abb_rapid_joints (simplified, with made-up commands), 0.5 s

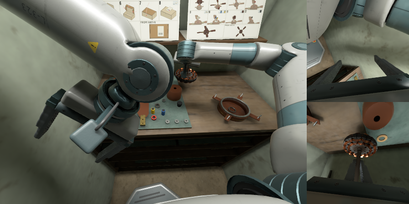R joints 96 47 -95 113 -137 98 -80, 721 -355 203, 63 -46 -62, 59 81 0, 17. L joints 130 4 -96 136 -39 102 -79, 277 146 290, 2 71 -70, 30 67 68, 128. Torso joints 710. Base. Camera 137 -19 555, 67 -13 -73, -19 -98 0
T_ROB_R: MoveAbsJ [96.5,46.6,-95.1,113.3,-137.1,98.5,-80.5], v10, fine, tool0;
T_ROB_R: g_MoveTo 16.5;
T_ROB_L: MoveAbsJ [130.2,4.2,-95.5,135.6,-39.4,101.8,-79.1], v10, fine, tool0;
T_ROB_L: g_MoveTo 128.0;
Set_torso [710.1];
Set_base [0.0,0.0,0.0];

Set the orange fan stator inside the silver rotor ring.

T_ROB_R: MoveAbsJ [97.3,60.1,-95.3,124.3,-138.3,97.5,-82.9], v200, fine, tool0;
T_ROB_R: g_MoveTo 0.0;
T_ROB_L: MoveAbsJ [130.2,4.3,-95.5,135.9,-39.4,101.6,-79.0], v10, fine, tool0;
Set_base [-0.1,0.0,0.0];
